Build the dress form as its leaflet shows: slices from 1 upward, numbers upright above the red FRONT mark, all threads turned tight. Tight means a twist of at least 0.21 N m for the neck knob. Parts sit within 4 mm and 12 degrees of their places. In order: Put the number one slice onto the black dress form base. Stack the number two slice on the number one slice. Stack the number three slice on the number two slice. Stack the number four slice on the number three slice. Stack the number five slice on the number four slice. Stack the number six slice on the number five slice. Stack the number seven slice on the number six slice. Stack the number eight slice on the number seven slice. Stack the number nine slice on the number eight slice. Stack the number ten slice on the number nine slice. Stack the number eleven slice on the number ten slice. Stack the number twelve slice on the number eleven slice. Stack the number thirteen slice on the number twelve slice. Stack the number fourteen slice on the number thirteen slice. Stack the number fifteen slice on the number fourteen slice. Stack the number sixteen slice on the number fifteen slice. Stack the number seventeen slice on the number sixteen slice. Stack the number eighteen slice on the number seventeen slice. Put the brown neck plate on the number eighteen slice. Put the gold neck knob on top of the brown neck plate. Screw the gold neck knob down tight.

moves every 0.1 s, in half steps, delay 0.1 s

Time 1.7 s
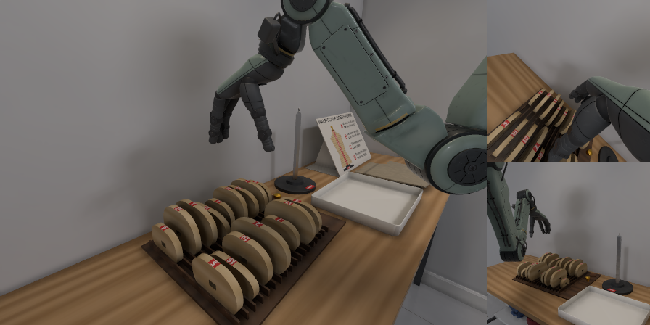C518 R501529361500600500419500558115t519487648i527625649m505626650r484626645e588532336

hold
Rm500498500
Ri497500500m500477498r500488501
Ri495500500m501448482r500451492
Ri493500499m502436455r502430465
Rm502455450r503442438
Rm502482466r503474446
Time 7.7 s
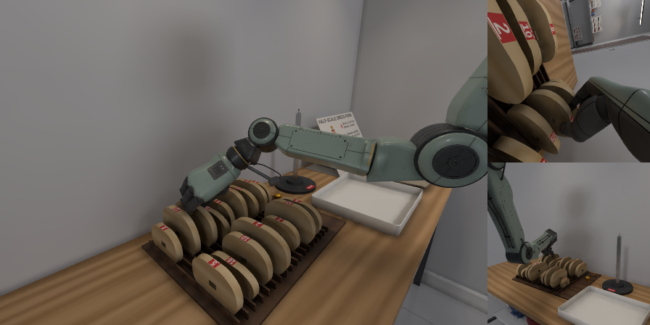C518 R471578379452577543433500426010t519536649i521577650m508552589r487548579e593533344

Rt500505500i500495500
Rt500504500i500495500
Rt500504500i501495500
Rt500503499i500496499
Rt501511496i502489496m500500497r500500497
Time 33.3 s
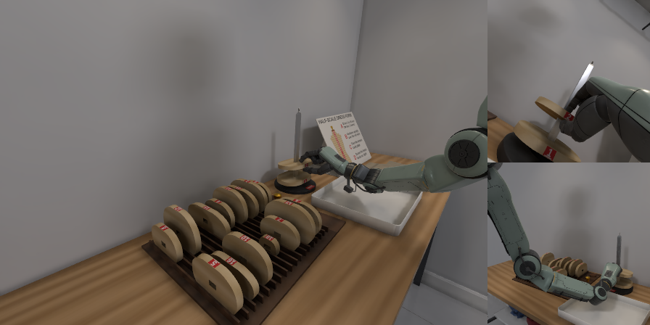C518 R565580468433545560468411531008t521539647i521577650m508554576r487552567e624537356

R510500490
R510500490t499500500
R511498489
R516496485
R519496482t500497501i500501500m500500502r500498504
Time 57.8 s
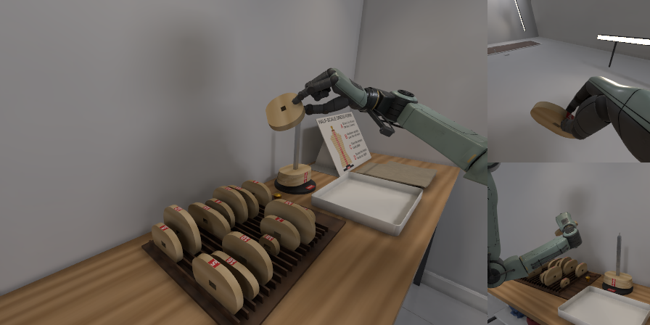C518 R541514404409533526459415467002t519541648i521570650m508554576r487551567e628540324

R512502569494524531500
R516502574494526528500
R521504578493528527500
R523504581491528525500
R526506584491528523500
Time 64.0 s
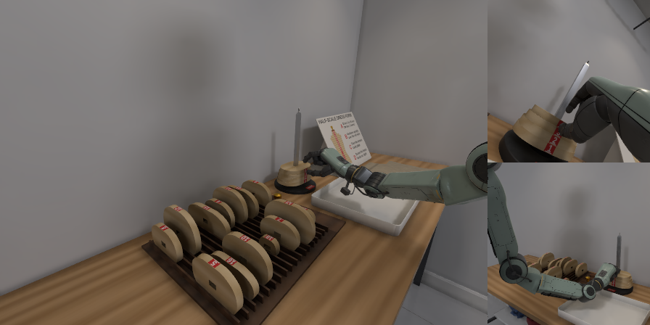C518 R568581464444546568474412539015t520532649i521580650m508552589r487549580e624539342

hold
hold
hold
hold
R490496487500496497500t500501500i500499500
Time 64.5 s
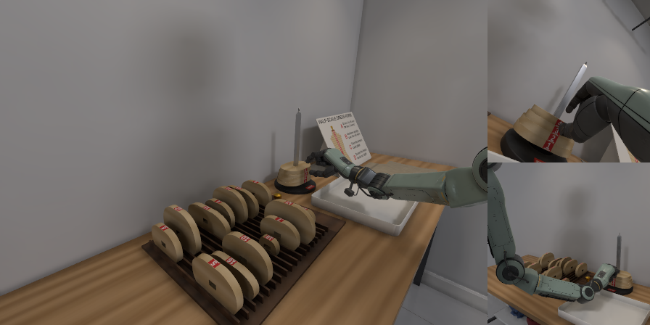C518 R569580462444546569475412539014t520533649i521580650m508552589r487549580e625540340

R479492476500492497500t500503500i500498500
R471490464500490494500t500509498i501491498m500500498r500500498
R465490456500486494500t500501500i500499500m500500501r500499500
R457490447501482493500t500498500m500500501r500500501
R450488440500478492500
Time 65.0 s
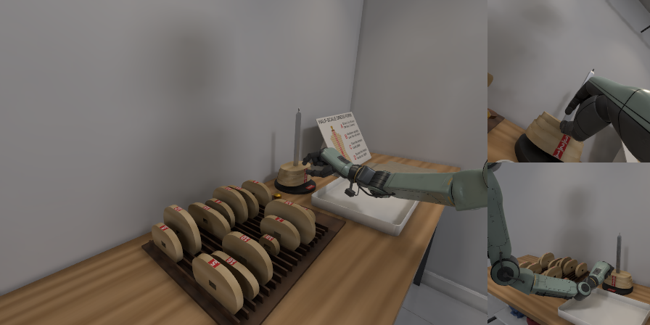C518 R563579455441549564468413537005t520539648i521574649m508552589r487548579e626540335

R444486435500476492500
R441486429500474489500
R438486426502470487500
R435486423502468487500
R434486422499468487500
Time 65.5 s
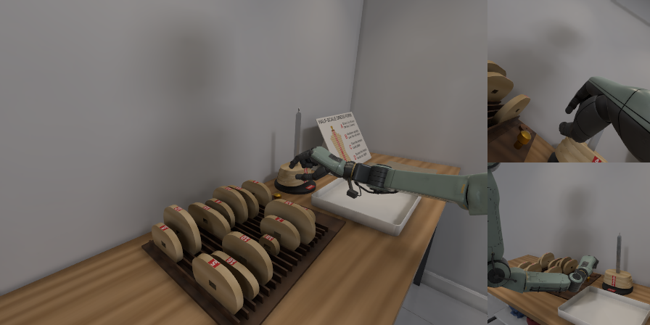C518 R547575436433555550451417527011t520535648i521578650m508552590r487549580e628540326

R436486420500466486500
R436486418500464486500
R436486418499464484500
R437486419499464484500
R438488420500464483500
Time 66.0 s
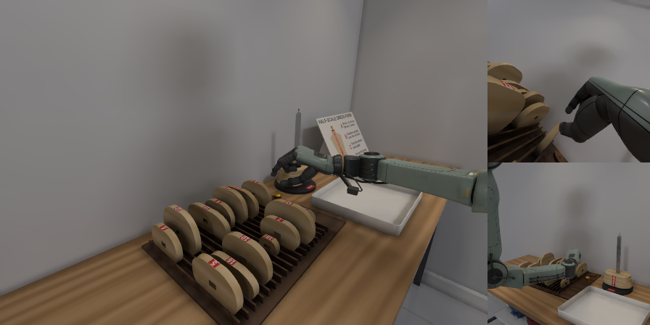C518 R529572413430565528434425509011t520535648i521578650m508552590r487549580e629540324

R440488419499466482500
R443488419499466482500
R447488420499466482500
R448490422497466480500
R450490423499468479500
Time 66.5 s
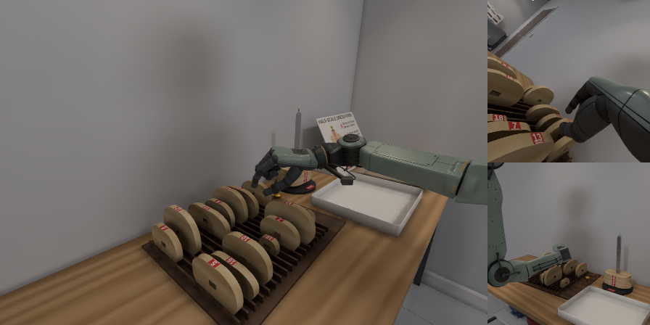C518 R513570389437577507423438486011t520535648i521578650m508552590r487549580e627540328

R451492425499468479500
R455492426500470477500
R458492429499472476500
R461492432499472476500
R464494435499472476500
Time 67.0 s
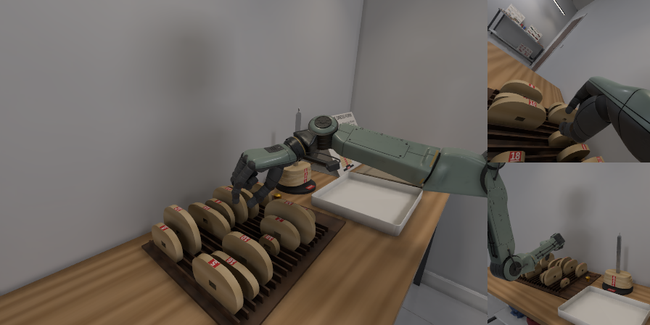C518 R501568368455589492418456464011t520535648i521578650m508552590r487549580e618540336

R465496436502474476500
R468496439502476476500
R472496440502476476500
R474498445502478476500
R476500450500480477500
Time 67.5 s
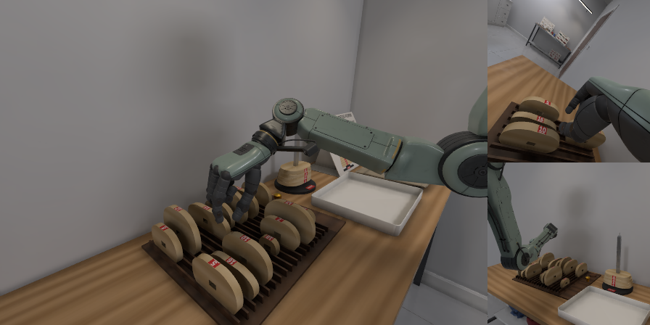C518 R494568350480597486421475444011t520535648i521578650m508552590r487549580e601536342

R481502455502482479500
R482504459503484480500
R485506462502486482500
R488508467502488484500
R489512474503490486500
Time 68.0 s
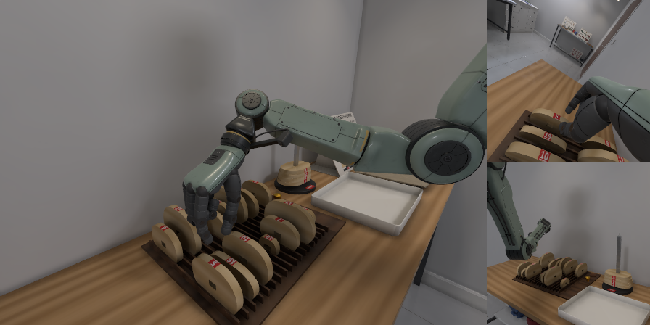C518 R489569337504599487429493430011t520535648i521578650m508552590r487549580e584530343

R492518480502492487500
R496522484500494492500
R497524491
R500526497
R500518500
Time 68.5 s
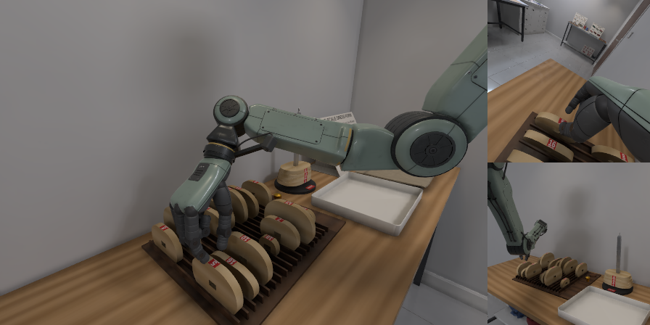C518 R488575333513598488433500426011t520535648i521578650m508552590r487549580e579528342

R501510501
hold
hold
hold
R500508500
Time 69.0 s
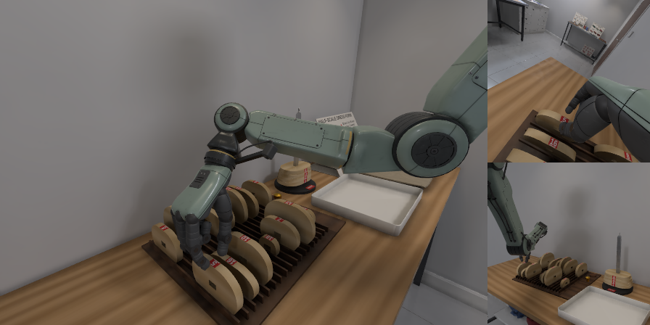C518 R488577333513598488433500426011t520535648i521578650m508552590r487549580e579528342

R500518500
R500524500
R501524501
R500518500
R500512500
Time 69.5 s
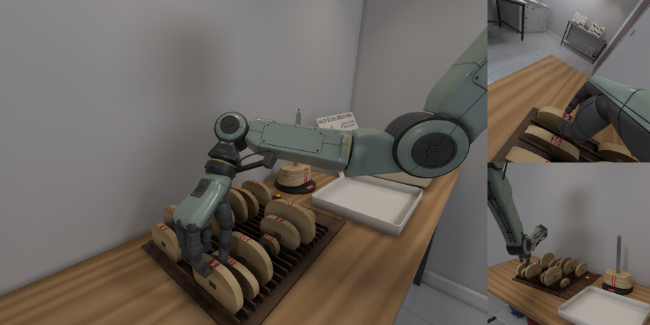C518 R488582333513598488433500426011t520535648i521578650m508552590r487549580e580528342

R500506500
hold
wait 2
Rt500502500i500497500
Rt500504500i500496500
Ri501495500
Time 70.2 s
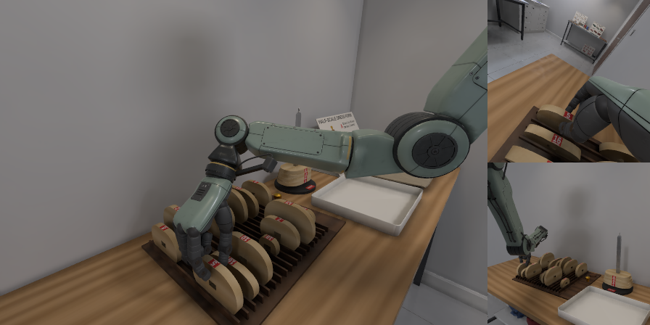C518 R488583333513598488433500426010t520535648i521577650m508552590r487549580e580528342

Rt500503500i501495500
R500500500499500499500t500503500i501495500
Ri500495500
Rt500503499i500496498m500500499r500500499
Rt501510497i502489496m500500497r500500497
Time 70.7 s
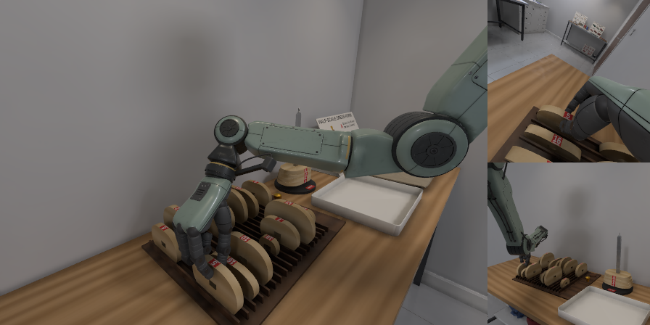C518 R488583333513598488433500426004t520539649i521571651m508552590r487549580e579528343

Rt502518494i503483493m500499496r500500496
Rt502519493i503482493m500500496
R500496500t502519494m500500496r500500497
R500488500m500500496r500500497
R500474500m500500496r500500497
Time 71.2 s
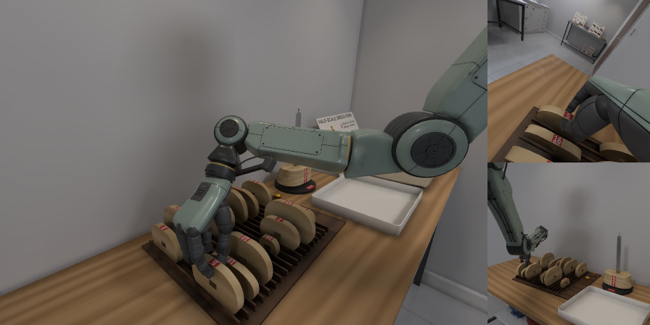C518 R488583333513598487433500426001t520541648i522570650m508552584r487549575e579528343

R500460500m500500496r500501497
R501452504500500503500m500500496r500501497
R500450511499502504500
R500452520496504507500m500501497r500501497
R500454528496506510500
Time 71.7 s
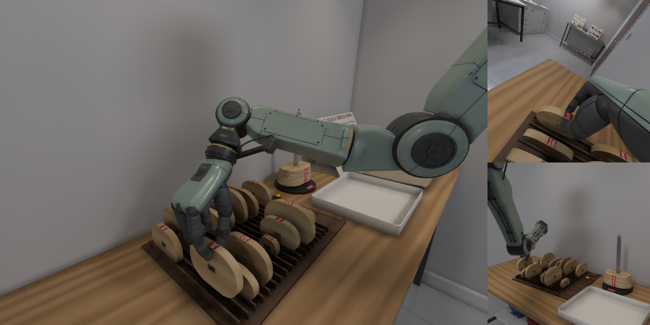C518 R488571335510599487432497427001t520541648i522570650m508552578r487550571e580528344

R503456537496508513500
R503456542494510517500m500501499r500501498
R504458550494510520500
R505460554493512521500
R505460559494512523500
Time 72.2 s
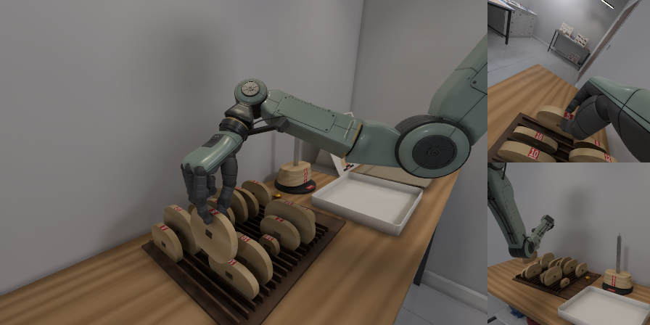C518 R488561344496598482428485432002t520541648i522570650m508554576r486551567e585530346

R509460564493514524500
R512460567494516525500
R514462571494516528500
R516464574494516528500
R519466577494518528500
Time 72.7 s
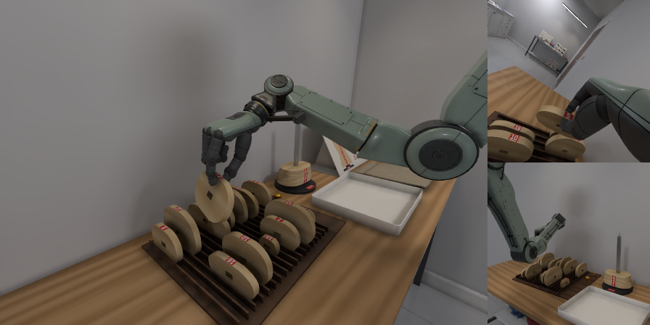C518 R489549362469593479426463444002t520541648i522570650m508554576r487551567e595533350

R523466578494520528500
R526466578494520531500
R529466581494520531500
R533468582496522530500
R538470584497522531500
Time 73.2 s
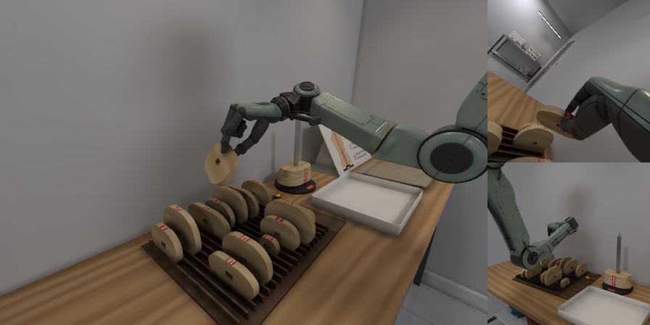C518 R495539384441579482431439461002t520541648i522570650m508554576r487551567e605535352

R540472584497522531500
R543472584497524528500
R547474582497524528500
R552474581498524530500
R555476581500526528500
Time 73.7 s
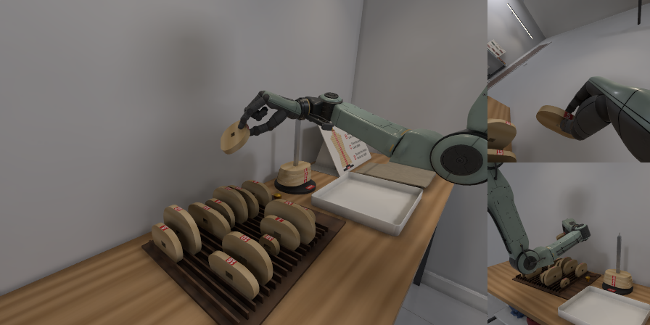C518 R505529408419558495444420477002t520541648i522570650m508554576r487551567e613537352

R557478578498526527500
R560478575498526527500
R563480575498526527500
R565482574500526525500
R567482571500526525500
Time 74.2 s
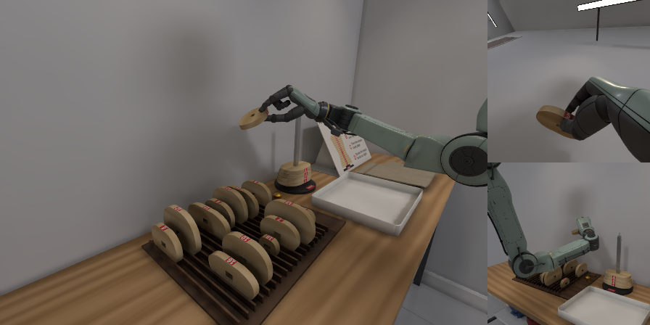C518 R522522431408535516463408489002t520541648i522570650m508554576r487551567e618538351

R569484567500526525500
R567488563500526523500
R567490560500524520500
R566492556500522517500
R563494553500522517500
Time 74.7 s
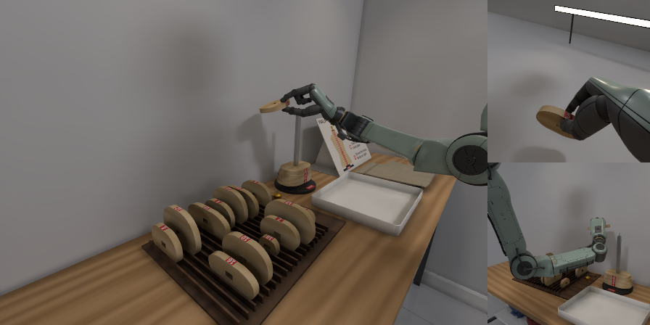C518 R541517450408515538483402496002t520541648i522570650m508554576r487551567e621538351

R559498549500520517500
R556500543500518514500
R549504536499516510500
R542510529499514507500
R534512523499510507500
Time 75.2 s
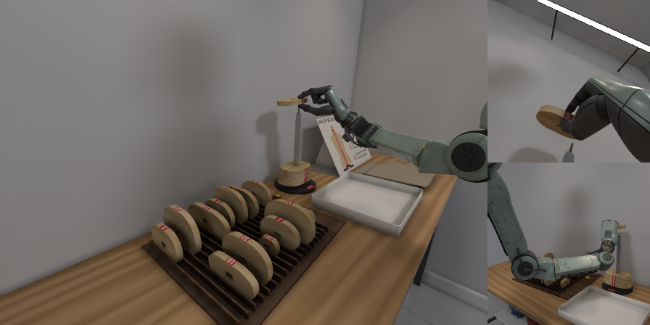C518 R558516464415503553496400499002t520541648i522570650m508554576r487551567e623537353

R524512516500508506500
R514510509500506503500
R507506504
hold
R500500500
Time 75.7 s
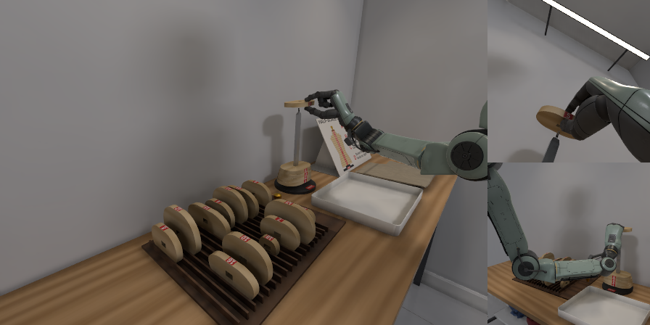C518 R564519468419500559500400500002t520541648i522570650m508554576r487551567e624537354

hold
hold
hold
R499504501497500503500
R499510504494500506500
R499518501497500506500
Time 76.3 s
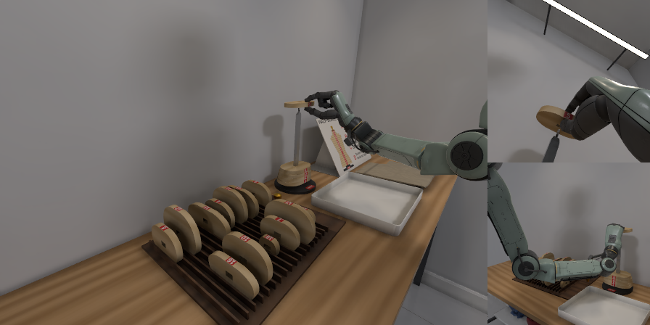C518 R564520469419500559502400502002t520541648i522570650m508554576r487551567e623537355

R500524500
R500526500
R499528501
R500528500
R500524500
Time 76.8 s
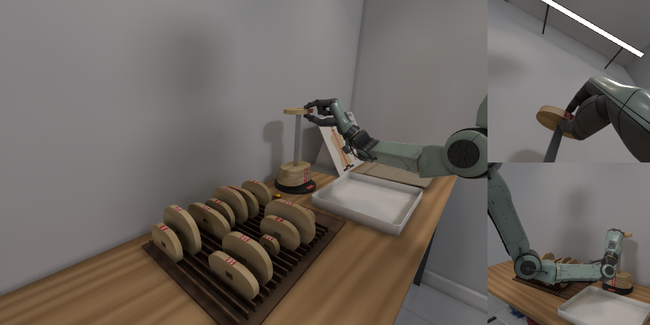C518 R564527469419499559503400502002t520541648i522570650m508554576r487551567e623537356

R500514500
hold
hold
R499500499
Rt502514496i502487496
R500502500t501505499i501495499
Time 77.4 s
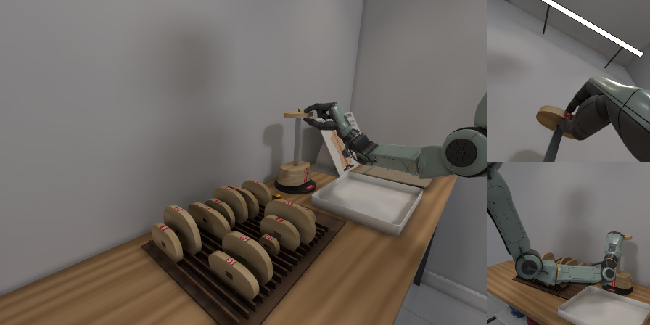C518 R564529469419499559503400502002t520541648i522570650m508554576r487551567e623536357

R500504500t500499500i500501500
R500504500
R499504501499500499500t500499500
R499506501493500493500i500501500
R497510500489500486500t500497500i499503500
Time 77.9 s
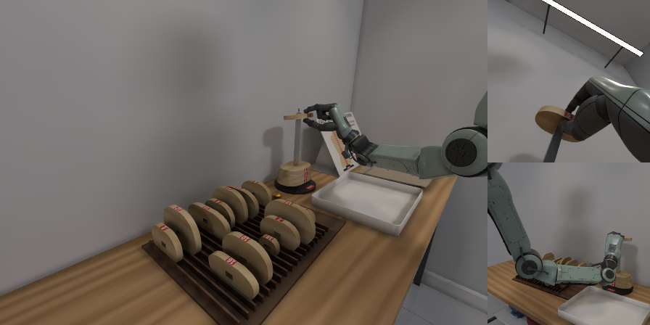C518 R564530469419499559503400502005t519539648i522572650m508554576r487551567e623536357

R497518503489500483500t500494500i499507500m500499503r500499504
R497528503489500483500t500494500m500499504r500499506
R497544503486502483500t500495500m500499509r500499506
R497558503486502483500t500498500m500500506r500499507
R497570503489500483500m500501505r500499506
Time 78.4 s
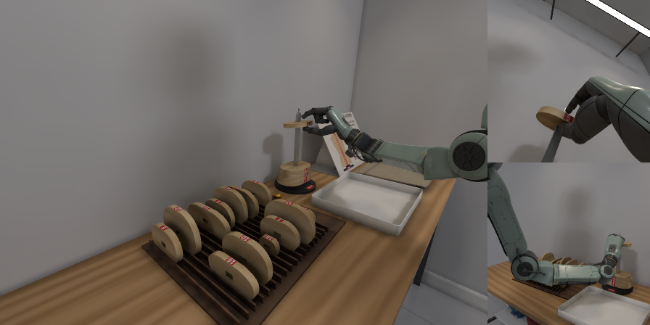C518 R563538469421518558488402514015t519532648i521579650m508553581r487550573e624537353

R496582504489500483500t500501500m500500503r500499505
R494588503486500483500m500500503
R496588501486500483500t500502500r500499501
R497574503487500482500m500500502
R496556504489500483500
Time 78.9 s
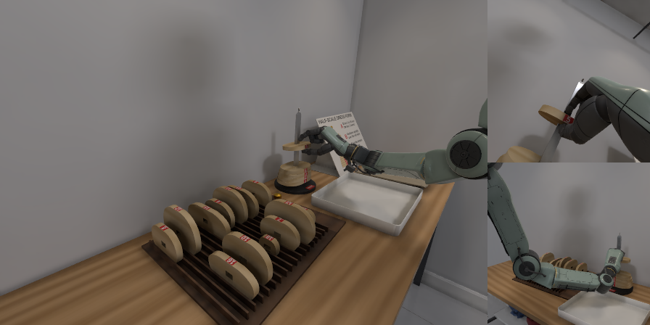C518 R562564470425539554471408526015t519532648i521579650m508553588r487548579e624536357

R497538503492500489500m500499502
R497530500i499503501
R499526501
R499526501i499503501
R501516499i499503501
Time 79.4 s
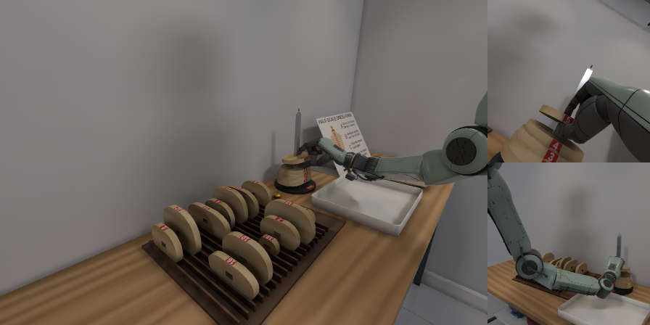C518 R562573470428546552466411530014t519532649i521578650m508552590r487548579e624536359

R506504494
R509500492i499502500
R510500490i500500499
R513500490i500499499
R513500490i500499500
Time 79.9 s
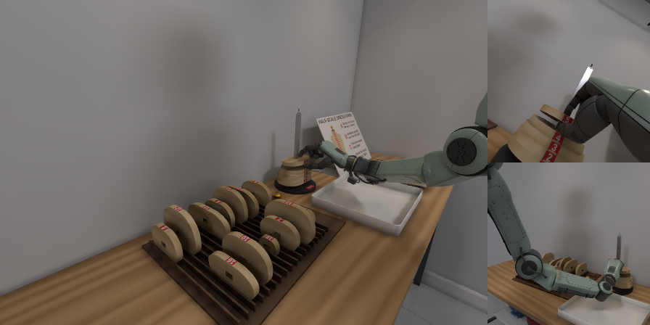C518 R564575468428546552465411530015t519533648i520580650m508552590r487548579e624536357

R510504490
R511508489
R516504485
R520500483
R514498489
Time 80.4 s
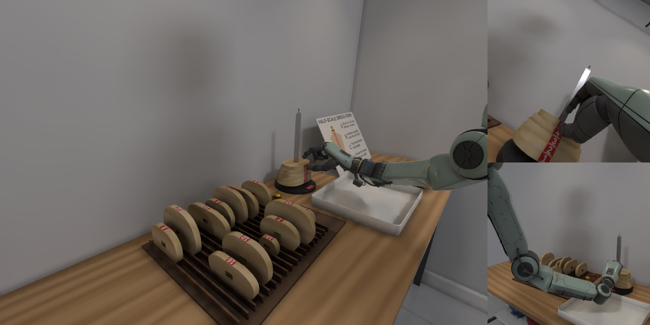C518 R567576465428546552465411530014t519533648i520579650m508552590r487548579e626537354

hold
hold
hold
hold
R494498491500496497500t500501500i500498500
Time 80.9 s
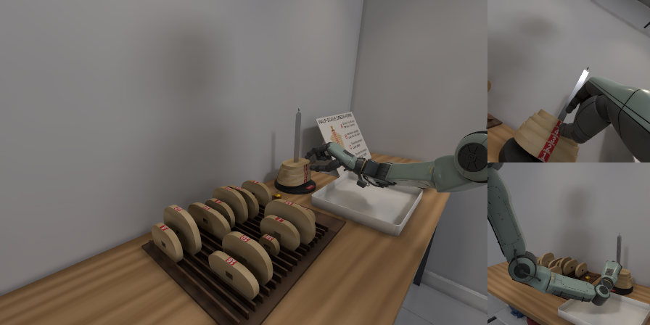C518 R569576464428546552465411530014t519533648i520579650m508552590r487548579e626538352

R487496484503492494500i500497499
R479494479503486492500t501507499i501492498m500500498r500500498
R472496474503482489500t500499500i500499500m499500500r500500501
R465494473502480487500t500503499i500496499m500500499r500500499
R458492471502478484500t499498501i499504501m500500501r500500501
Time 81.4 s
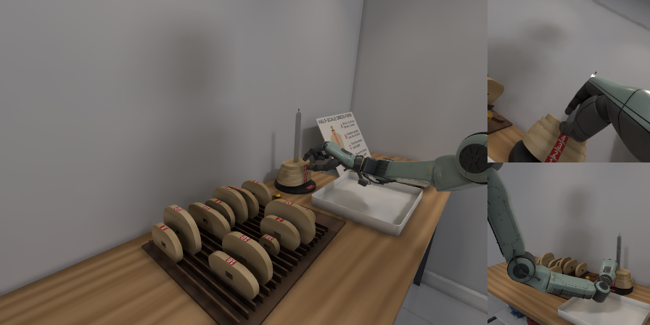C518 R565575459427550546457413525008t520537648i521574649m508552589r487548579e626538351

R452492471503476480500t500499501
R446492471503474480500
R441490471504472479500i500501500
R435488468504470476500
R432488466503470477500
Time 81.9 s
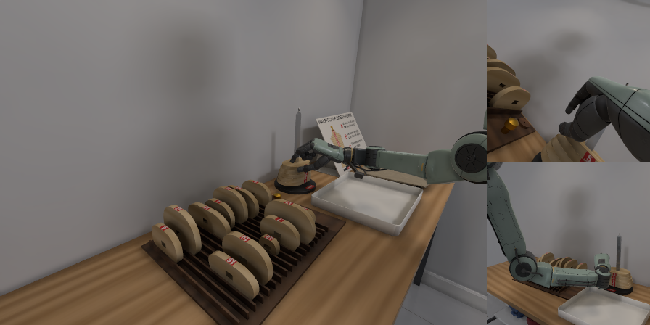C518 R551574450428562531438422510012t520534649i520578650m508552590r487548580e624537353

R432486463503470477500
R431486461504472476500
R431484461504472476500
R428484458503472475500
R427484457503472475500
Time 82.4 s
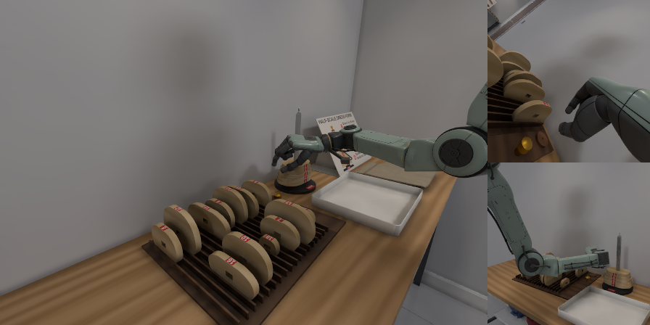C518 R532571439438577515422439488012t520534649i521577650m508552590r487548580e618536358

R428486456503472475500
R430484454506472475500
R430484451506472475500
R431486450504474473500
R432488451504476473500
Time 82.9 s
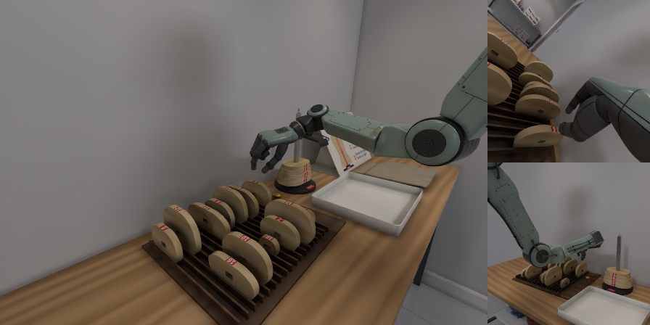C518 R513568426457590505415461464012t520534649i521577650m508552590r487548580e606531365

R434488450504474473500
R437488450504476473500
R441490451504478473500
R447494452504478476500
R451494453506480477500
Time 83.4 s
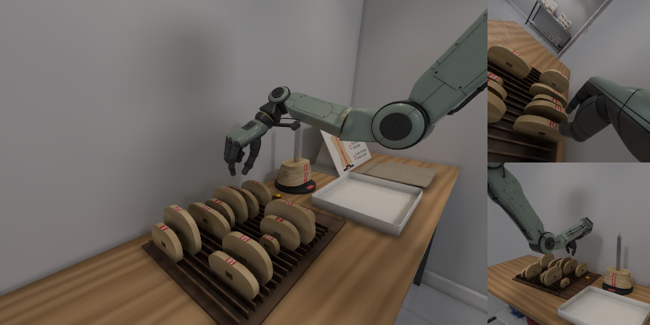C518 R496565413481598502419486443012t520534649i521577650m508552590r487548580e588523371

R454498456504482479500
R458500460504484482500
R465504464504486482500
R472508469504488484500
R478514474503490489500
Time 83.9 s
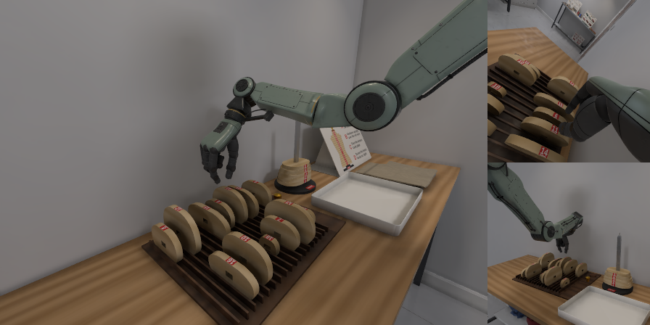C518 R485566401501600506429505430012t520534649i521577650m508552590r487548580e571513371

R485518482503492492500
R493522490
R497524497
R500518500
R500508500
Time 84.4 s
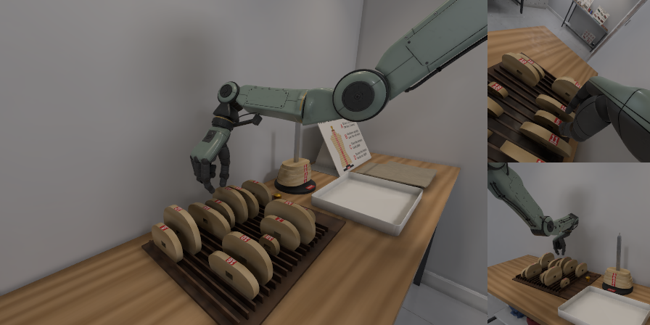C518 R482571397508599508433511426012t520534649i521577650m508552590r487548580e565508371

hold
hold
R500500500
hold
R500502500
R500512500
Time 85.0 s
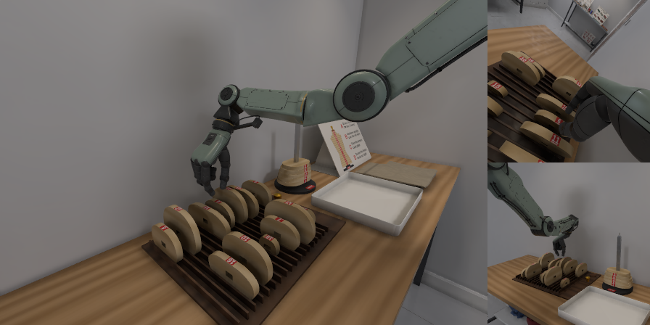C518 R482572397507599508433511426012t520534649i521577650m508552590r487548580e566509370

R501522499
R501530499
R500536500
R500538500
R500536500
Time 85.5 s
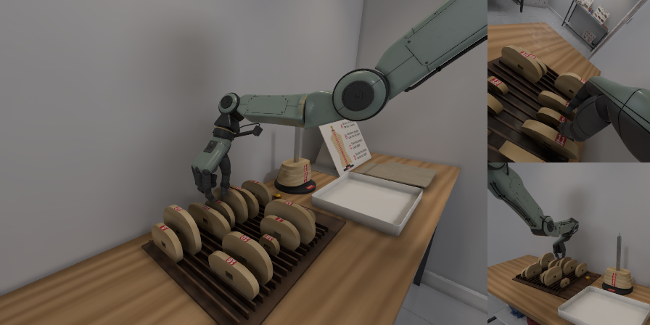C518 R482580397507599508433511426012t520534649i521577650m508552590r487548580e565508371

R500528500
R500514500
R500506500
hold
hold
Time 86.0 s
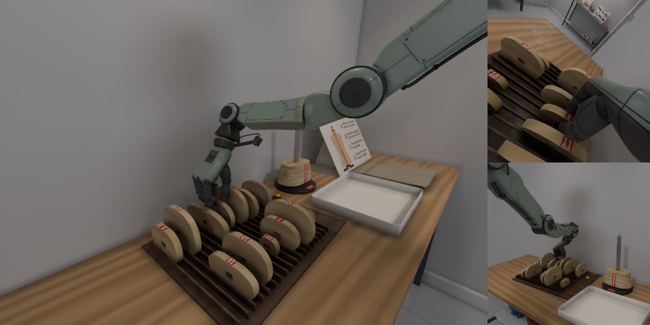C518 R482585397507599508433511426011t520534649i521577650m508552590r487548580e564507371

hold
Rt500505500i500498501
Rt500506500i500496501
Rt500506500i501495500
Rt500506500i501493500
Rt500503500i501493500
